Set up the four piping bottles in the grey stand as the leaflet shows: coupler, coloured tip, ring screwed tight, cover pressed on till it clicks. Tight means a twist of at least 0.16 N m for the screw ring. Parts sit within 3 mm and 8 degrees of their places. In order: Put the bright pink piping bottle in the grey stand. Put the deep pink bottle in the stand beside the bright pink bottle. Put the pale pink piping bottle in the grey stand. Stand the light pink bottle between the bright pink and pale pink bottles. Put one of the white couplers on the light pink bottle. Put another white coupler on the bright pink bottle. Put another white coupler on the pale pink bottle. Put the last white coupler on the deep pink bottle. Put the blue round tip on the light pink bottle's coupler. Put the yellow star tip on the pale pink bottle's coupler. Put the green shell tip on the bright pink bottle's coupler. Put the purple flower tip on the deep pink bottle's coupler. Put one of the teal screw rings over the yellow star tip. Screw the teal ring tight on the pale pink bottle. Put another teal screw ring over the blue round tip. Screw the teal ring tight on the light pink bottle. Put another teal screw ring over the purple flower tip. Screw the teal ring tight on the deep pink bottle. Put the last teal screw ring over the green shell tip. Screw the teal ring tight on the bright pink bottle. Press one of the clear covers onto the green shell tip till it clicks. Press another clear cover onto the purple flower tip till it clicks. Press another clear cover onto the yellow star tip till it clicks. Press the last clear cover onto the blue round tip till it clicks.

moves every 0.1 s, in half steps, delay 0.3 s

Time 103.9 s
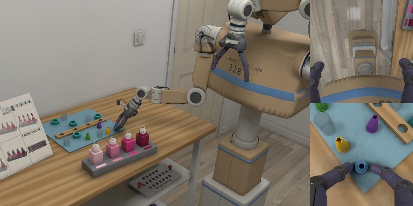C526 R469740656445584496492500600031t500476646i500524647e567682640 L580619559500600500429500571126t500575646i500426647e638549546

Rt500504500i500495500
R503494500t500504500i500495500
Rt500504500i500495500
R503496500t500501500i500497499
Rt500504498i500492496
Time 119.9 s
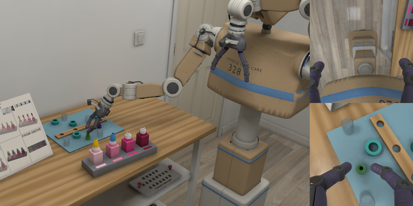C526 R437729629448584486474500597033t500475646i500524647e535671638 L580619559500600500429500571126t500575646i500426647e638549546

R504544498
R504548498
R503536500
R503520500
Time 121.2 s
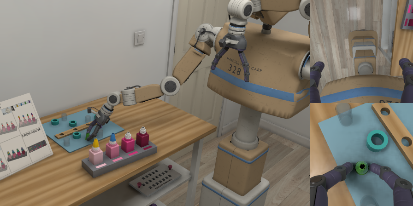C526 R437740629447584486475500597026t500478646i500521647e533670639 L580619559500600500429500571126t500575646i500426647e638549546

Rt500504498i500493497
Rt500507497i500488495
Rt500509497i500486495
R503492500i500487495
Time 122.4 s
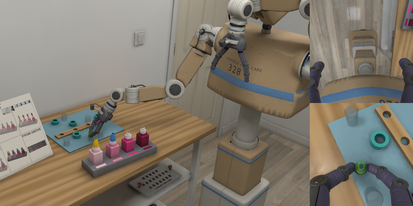C526 R442733627448584485472500596016t500483646i500515646e541674637 L579619559500600500429500571126t500575646i500426647e638549546

R586446462500484500500
R585446464501484499500
R585448464500484497500
R587448461499484499500
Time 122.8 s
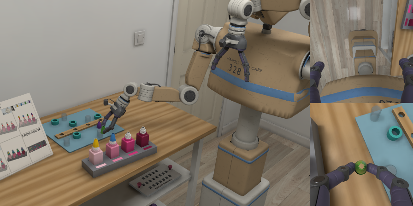C526 R459722619449584479462500592016t500483646i500515646e556680637 L580619559500600500429500571126t500575646i500426647e638549546

R585450461499484499500
R581462465501484499500
R575474468501486499500
R560488476499490499500
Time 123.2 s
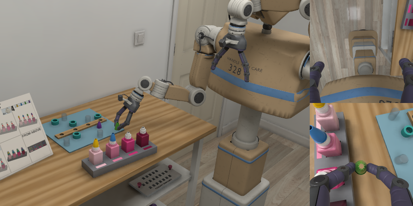C526 R476712611452583474452499588016t500483646i500515646e564684646 L580619559500600500429500571126t500575646i500426647e638549546

R540494483499492499500
R524496489
hold
hold
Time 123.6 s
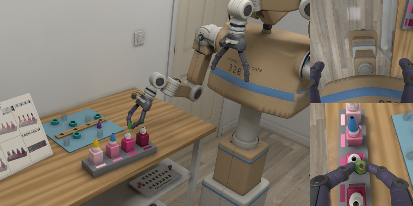C526 R490707605454584470444499583016t500483646i500515646e562684662 L580619559500600500429500571126t500575646i500426647e638549546

hold
R491498492
R479500484
R477502481
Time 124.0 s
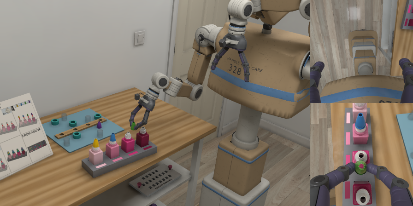C526 R493707604455584469443500582016t500483646i500515646e563684663 L580619559500600500429500571126t500575646i500426647e638549546

R479502484
R488502489
R498502496
R503506500
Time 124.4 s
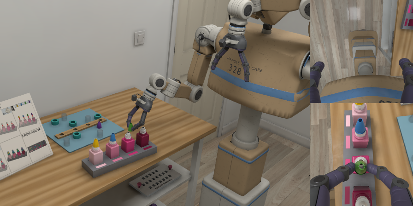C526 R489707601455584469443500582016t500483646i500515646e562684657 L580619559500600500429500571126t500575646i500426647e638549546

R504512501
R504512501
R503510500
R503508500
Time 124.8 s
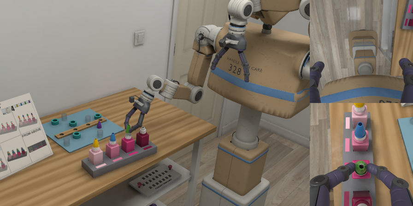C526 R487709600455584469443500582016t500483646i500515646e563684654 L580619559500600500429500571126t500575646i500426647e638549546

R503506500
hold
hold
hold
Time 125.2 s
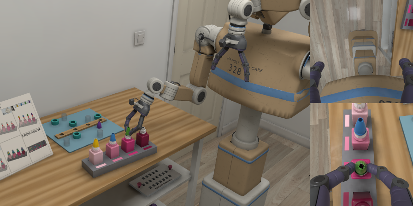C526 R487712600455584469443500582016t500483646i500515646e566684652 L580619559500600500429500571126t500575646i500426647e638549546

hold
Rt500504499i500494498
R503494500t500501500i500499500
Rt500498500i500502500
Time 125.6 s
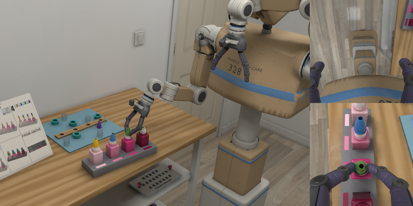C526 R487712600455584469443500582016t500483646i500515646e566684652 L580619559500600500429500571126t500575646i500426647e638549546

R501490501t500496500i500504500
R501472501t500493500i500507500
R501450501t500494500i500507500
R500438506t500497500i500505500
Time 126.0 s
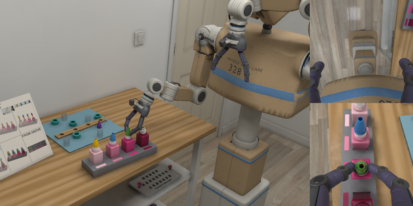C526 R487712600455584469443500582020t500481646i500517647e566684652 L580619559500600500429500571126t500575646i500426647e638549546

R494440513500504500500i500502500
R480468533500518497500
R464502554501530496500
R455528570503538494500
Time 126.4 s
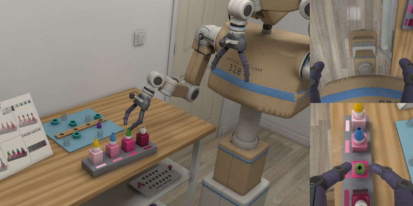C526 R487703601455584469443499582032t500475646i500524647e558683658 L580619559500600500429500571126t500575646i500426647e638549546

R451536574501540496500
R447538579501542496500
R447538579503542497500
R447538579503542497500
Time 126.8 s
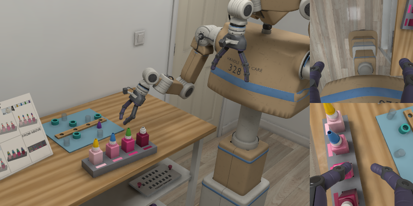C526 R479704612452585480462500592032t500475646i500524647e552682663 L580619559500600500429500571126t500575646i500426647e638549546

R446540580503542497500
R446540580501544496500
R447540579501542496500
R448538580500542497500e468488479
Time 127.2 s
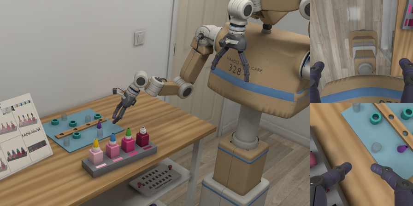C526 R467713629451587495490501600032t500475646i500524647e550681663 L580619559500600500429500571126t500575646i500426647e638549546

R447538579500542497500e462484479
R451534572500538497500
R458528564501534499500
R471520547501524499500
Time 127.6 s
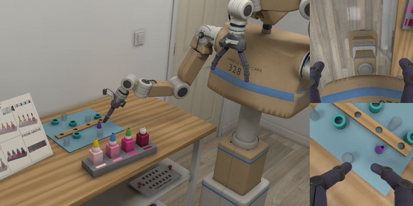C526 R456722646455589509520501598032t500475646i500524647e545680658 L580619559500600500429500571126t500575646i500426647e638549546

R480512531500516500500
R491504516
hold
hold
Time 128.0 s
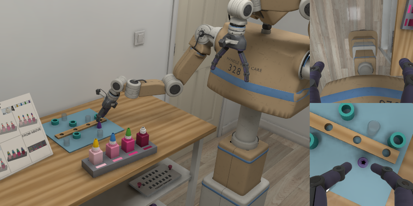C526 R448728658460590518540500592032t500475646i500524647e537676654 L579619559500600500429500571126t500575646i500426647e638549546

hold
R503520500
R503544500501502501500
R503550497
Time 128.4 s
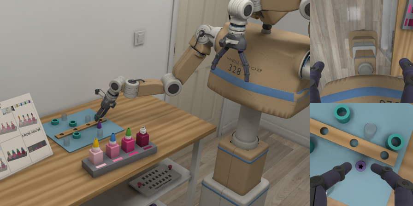C526 R447729659460590518542500591032t500475646i500524647e536675654 L580619559500600500429500571126t500575646i500426647e638549546

R503538497
R504520498
hold
hold
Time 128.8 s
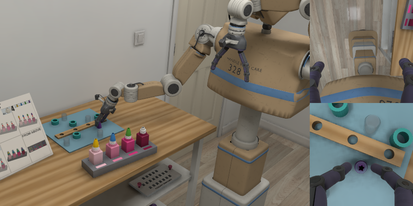C526 R447737659460590519543500590032t500475646i500524647e536674651 L580619559500600500429500571126t500575646i500426647e638549546

hold
Rt500505500i500495500
hold
Rt500505500i500495500
Rt500505500i500495500
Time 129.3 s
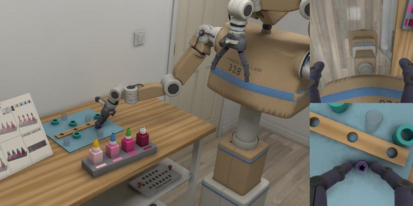C526 R447739659460590519543500590032t500475646i500524647e536674651 L580619559500600500429500571126t500575646i500426647e638549546

Rt500505500i500495500
Rt500505500i500495500
Rt500502499i500496498
Rt500505497i500491496
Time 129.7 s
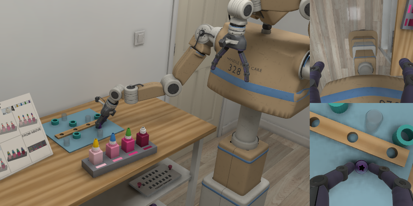C526 R447739659460590519543500590021t500481646i500519647e536674651 L580619559500600500429500571126t500575646i500426647e638549546

Rt500508496i500486494
Ri500487495
R503494500t500509497i500488496
R503490500
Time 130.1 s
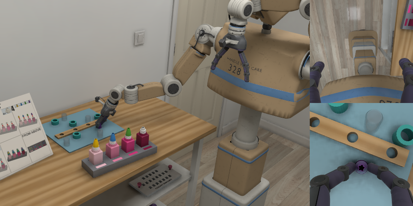C526 R447739659460590519543500590018t500483646i500517646e536674651 L580619559500600500429500571126t500575646i500426647e638549546

R510482495500496500500
R521470486500490500500
R540460469500480500500
R559454448500468500500
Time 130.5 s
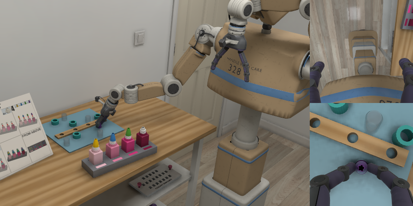C526 R447739659460590519543500590017t500483646i500517646e536674651 L580619559500600500429500571126t500575646i500426647e638549546

R575454433500460500500
R582452428500456500500e560524536
R582454428501454499500e551518539
R580454430500454497500e541512535
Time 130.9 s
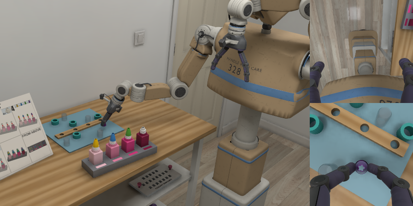C526 R455731650457589512527500596017t500483646i500517646e544679653 L580619559500600500429500571126t500575646i500426647e638549546

R579454429499454499500
R580452427499454499500
R582452426500454497500
R580452427500454497500
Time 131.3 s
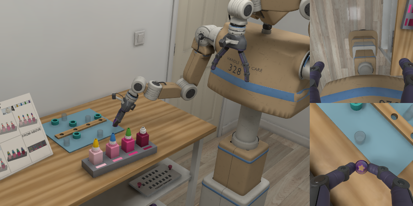C526 R471722636455590498496500600017t500483646i500517646e555683661 L580619559500600500429500571126t500575646i500426647e638549546

R578454430500456500500
R571458435499460499500
R557466449499466499500
R545472460499474499500
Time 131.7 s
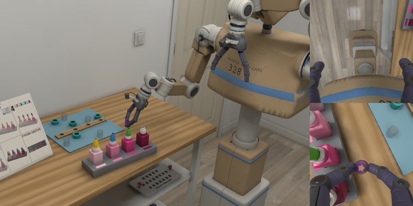C526 R487713620459590485464500593017t500483646i500517646e559683668 L580619559500600500429500571126t500575646i500426647e638549546

R527482476500484500500
hold
R506496497
hold
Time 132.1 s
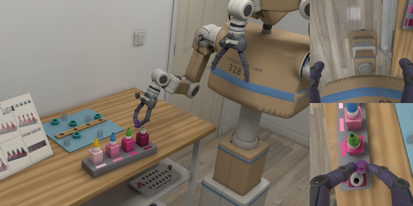C526 R498707610463590476445500584017t500483646i500517646e559683669 L580619559500600500429500571126t500575646i500426647e638549546

hold
R516498506
R528502514
R532504518
R528502514
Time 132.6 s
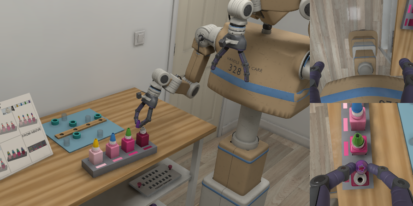C526 R498706610463590475444500583017t500483646i500517646e559683668 L580619559500600500429500571126t500575646i500426647e638549546

R519502509
R509504502
R503508500
R503510500
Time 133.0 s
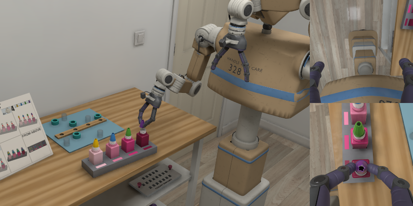C526 R503707613463590475444500583017t500483646i500517646e563683674 L580619559500600500429500571126t500575646i500426647e638549546

R504512501
R504512501
R503508500500500500500
R503504500
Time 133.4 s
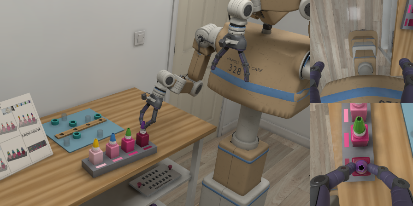C526 R504710613463590475444500583017t500483646i500517646e564683674 L580619559500600500429500571126t500575646i500426647e638549546

R503502500
R503500500
hold
hold
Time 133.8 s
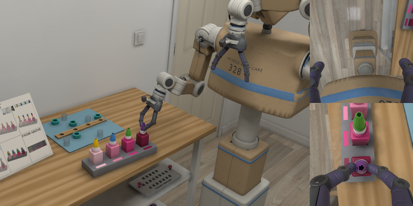C526 R504712613463590475444500583017t500483646i500517646e567683673 L580619559500600500429500571126t500575646i500426647e638549546

R503496500t500504499i500494498
Rt500501500i500499500
R503496500t500498500i500502500
R503490500t500496500i500504500
R503472500t500489500i500510500
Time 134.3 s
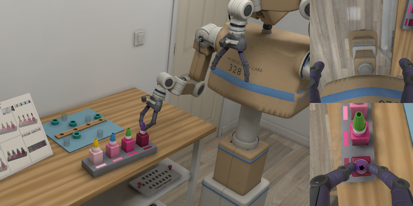C526 R504712613463590475444500583018t500483646i500517646e567683673 L580619559500600500429500571126t500575646i500426647e638549546

R500452500t500485500i500515500
R492446506500502500500t500489500i500512500
R478454515500506500500i500507500
R453480530499512501500i500502500
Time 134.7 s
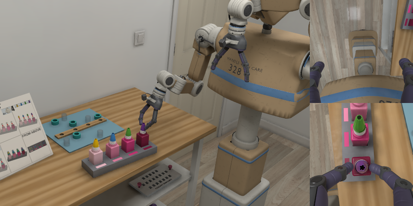C526 R504709613463590476444500583032t500475646i500523647e565683674 L580619559500600500429500571126t500575646i500426647e638549546

R431504546497516503500
R419518553499518504500
R416522559500518503500
R416524562502520504500
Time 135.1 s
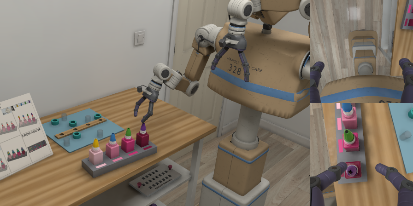C526 R497702617462589477449500586049t500467646i500533647e559682673 L580619559500600500429500571126t500575646i500426647e638549546

R418524563500520506500
R419524567500520506500
R422526570500520506500
R425526573502522504500
